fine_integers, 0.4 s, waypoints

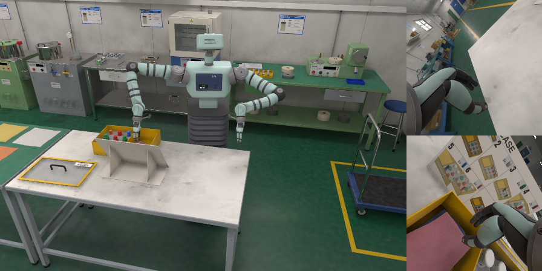R 318 -494 143, -16 -4 -99, 97 -17 -15, 31, tips 12 18 104, 18 61 105, 3 61 105. L 388 195 173, 0 0 -100, -100 4 0, 40, tips 12 -13 104, 18 -66 105, 3 -66 105. Base. Camera 2168 -59 1232, -87 1 -50, 1 100 1
31754,-49377,14264,-23393,-19749,2231,3126,1239,1763,10429,1754,6149,10529,336,6148,10533,38848,19488,17319,-21797,22615,51,3975,1245,-1341,10412,1799,-6571,10507,342,-6582,10492,0,0,0

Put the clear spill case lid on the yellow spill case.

31630,-49326,14583,-23385,-19783,2031,3161,1247,1725,10431,1749,6116,10525,341,6137,10528,38825,19490,17331,-21801,22621,33,4000,1256,-1316,10412,1795,-6578,10504,346,-6590,10488,3,3,-2
